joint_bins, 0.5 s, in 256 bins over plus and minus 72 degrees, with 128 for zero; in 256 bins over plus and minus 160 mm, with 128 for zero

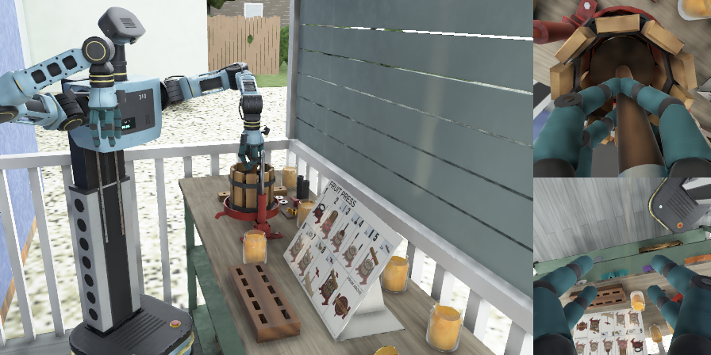R joints 134 71 -102 107 -67 114 91, 389 -332 435, 0 0 -100, -62 79 0, 57, tips 19 -37 131, 19 37 132, -19 36 131, -19 -36 131. L joints 112 48 -116 103 -78 77 42, 481 205 234, 2 -1 -100, 99 -16 2, 0, tips 19 4 131, 19 -6 131, -19 -4 131, -19 6 130. Torso joints 758. Base. Camera 1337 -1075 742, -49 80 -34, 85 53 2

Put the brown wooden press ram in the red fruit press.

128 128 128 128 128 128 128 130 128 128 128 128 128 128 128 128 128 128 128 128 124 127 126 128 124 123 129 0 128 128 128 128 128 128 128 128 128 128 128 128 128 128 128 128
